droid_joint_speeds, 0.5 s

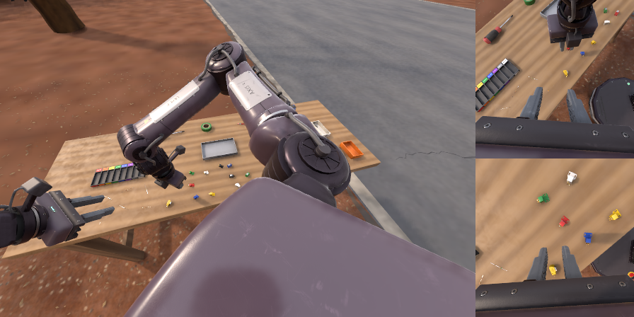R joints 100 40 -118 108 -73 -8 64, 455 -211 882, 10 -15 -98, -99 -6 -9, 23. L joints 83 37 -80 101 -61 10 -127, 495 -23 1021, 5 -62 -78, -97 15 -18, 39. Torso joints 743. Camera 94 -64 1446, 30 -53 -79, -87 -50 0

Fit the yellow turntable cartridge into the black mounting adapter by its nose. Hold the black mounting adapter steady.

[0.01, 0.75, 0.08, 0.28, 0.08, -0.14, 0.67, 0.79, -0.01, -0.55, -0.17, -0.31, -0.20, -0.36, 0.64, 0.75, 0.000]
